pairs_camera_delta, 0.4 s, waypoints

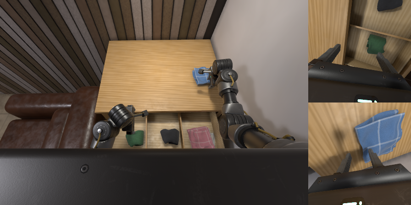R 358 -126 869, 11 25 96, -3 -97 25, 52. L -113 98 725, 7 22 97, 2 98 -22, 110. Base. Head 0 62. Camera 1577, 0 -47 -88

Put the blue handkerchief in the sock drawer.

R: position x=+0 y=-18 z=+20 rotation rx=-6.4 ry=-0.9 rz=+0.5 | L: position x=+0 y=+0 z=+0 | base forward=+0 left=+0 turn_left=+0.0 | head pan=+0.0 tilt=-0.6
